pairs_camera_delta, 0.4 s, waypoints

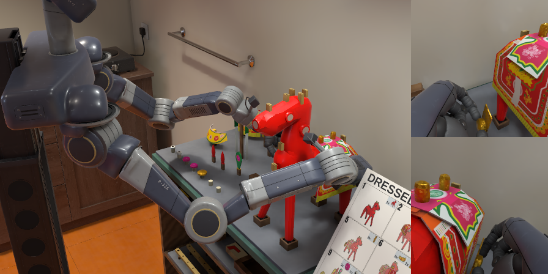R 362 118 1276, -1 56 83, 83 -46 32, 6, tips 17 32 106, 18 61 109, 6 45 62, -10 43 56, -22 42 51. L 239 59 1432, 29 95 -12, -92 25 -29, 7, tips 18 -31 106, 18 -62 109, 7 -45 62, -10 -43 56, -22 -42 51. Base. Camera 832, -4 -90 -44

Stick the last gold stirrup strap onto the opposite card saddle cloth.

R: position x=+0 y=+0 z=+0 grip=-6 thumb thumb_x=+1 thumb_y=+7 thumb_z=-3 index index_x=+2 index_y=-10 index_z=-5 middle middle_x=+0 middle_y=+0 middle_z=+0 ring ring_x=+0 ring_y=+0 ring_z=+0 little little_x=+1 little_y=+0 little_z=+0 | L: position x=+36 y=-4 z=-26 rotation rx=-11.9 ry=-6.9 rz=-1.7 grip=-7 thumb thumb_x=+0 thumb_y=-7 thumb_z=-3 index index_x=+2 index_y=+10 index_z=-5 middle middle_x=+0 middle_y=+0 middle_z=+0 ring ring_x=+0 ring_y=+0 ring_z=+0 little little_x=+0 little_y=+0 little_z=+0 | base forward=+0 left=+0 turn_left=+0.0
